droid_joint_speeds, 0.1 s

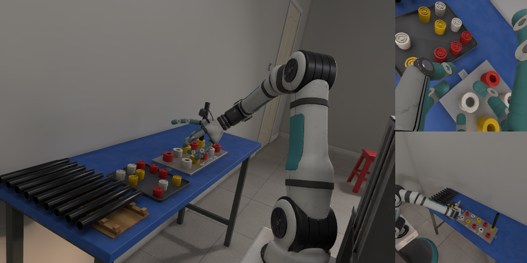R joints 51 16 105 55 66 8, 534 -284 126, 62 41 -67, 21 -91 -37, 76, tips 0 -26 147, 97 -32 140, 16 21 147, -50 68 147, -25 -9 146. Torso joints 424. Base. Camera 46 652 475, 42 -87 -26, -87 -47 17

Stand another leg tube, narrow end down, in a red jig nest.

[-0.41, -0.39, 0.35, -0.43, -0.17, 0.11, 0.52, 0.000, 0.000, 0.000, 0.000, 0.000, 0.000, 0.000, 0.000, 0.000, 0.000, 0.000, 0.000, 0.000, 0.000, 0.000, 0.000, 0.000, 0.000, 0.00]
